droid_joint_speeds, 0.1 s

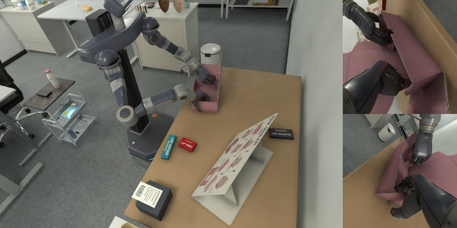R joints 37 69 -82 85 88 -55 -61, 542 -46 817, 37 6 -93, -7 100 3, 63, tips 15 9 125, 21 87 125, 4 86 125, -13 83 121, -28 86 110. L joints 54 43 -83 116 14 -69 -30, 526 165 839, 61 45 -65, -52 85 10, 0, tips 15 -40 124, 21 -53 126, 5 -52 124, -13 -46 121, -28 -49 109. Torso joints 468. Base. Camera 906 -851 1694, -41 55 -72, 87 48 -13

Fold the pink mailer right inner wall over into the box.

[0.01, -0.13, 0.10, -0.15, 0.20, -0.02, -0.60, 0.38, 0.000, 0.000, 0.000, 0.000, 0.000, 0.000, 0.000, 0.000, 0.000, 0.000, -0.019, 0.000, 0.000, -0.012, 0.000, 0.00, 0.00, 0.00, 0.00, 0.00, 0.00, 0.00, 1.00, 0.000, 0.000, 0.000, 0.000, 0.000, 0.000, 0.000, 0.000, 0.000, 0.000, 0.000, 0.000, 0.000, 0.000, 0.000, 0.000, 0.000, 0.000, 0.00]
